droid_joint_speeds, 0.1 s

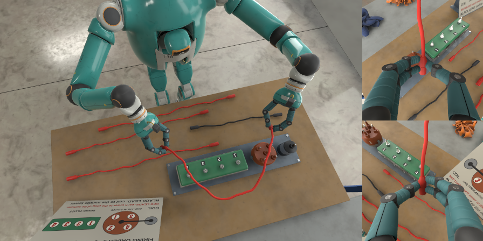R joints 57 52 -17 112 58 -87 103, 567 -194 233, 62 29 -73, 54 -83 13, 9, tips 0 -13 144, 12 13 147, -12 12 146. L joints 62 52 -17 90 -106 78 -108, 625 215 237, 53 -47 -70, -75 -65 -12, 9, tips 0 14 144, 12 -12 146, -12 -11 146. Torso joints 476. Base. Camera 738 -191 951, -32 12 -94, 33 94 1

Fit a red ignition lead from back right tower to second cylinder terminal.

[0.15, -0.58, -0.42, -0.03, -1.05, 0.20, 0.75, 1.00, 0.000, 0.000, 0.000, 0.000, 0.000, 0.000, 0.000, 0.000, 0.000, -0.33, -0.26, 0.33, 0.10, -0.41, -0.45, 0.33, 1.00, 0.000, 0.000, 0.000, 0.000, 0.000, 0.000, 0.000, 0.000, 0.000, 0.001, 0.000, 0.000, 0.00]
